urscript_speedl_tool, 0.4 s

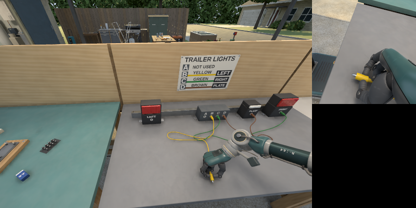R 243 579 215, -6 92 -40, -99 -1 14, 2, tips 18 34 106, 19 57 108, 7 44 64, -10 41 57, -22 41 52. Base. Camera 591, 0 60 80, 100 0 0

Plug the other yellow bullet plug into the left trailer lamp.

speedl(in_tool([-0.009, 0.051, -0.068, 0.28, 0.00, -0.66]), a=5)
rq_move(255)
set_thumb([0.000, 0.000, 0.000])
set_index([0.000, 0.000, 0.000])
set_middle([0.000, 0.000, 0.000])
set_ring([-0.002, 0.006, -0.004])
set_little([-0.001, 0.003, -0.003])
set_base([0.000, 0.000, 0.000])
